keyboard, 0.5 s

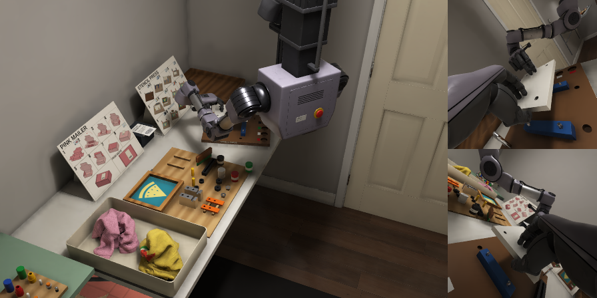R 129 1320 2166, -43 88 -19, -81 -47 -36, 33, tips 16 19 125, 22 67 125, 5 68 124, -12 43 56, -28 40 51. L -20 1320 2156, 43 88 19, -81 47 -35, 33, tips 13 -20 124, 22 -67 124, 5 -68 124, -12 -43 55, -28 -40 51. Base. Camera 1450, 1 59 81, 100 -1 0

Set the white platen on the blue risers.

R> a3 f49 s1 x15 L> a2 f50 s2 q1 x15
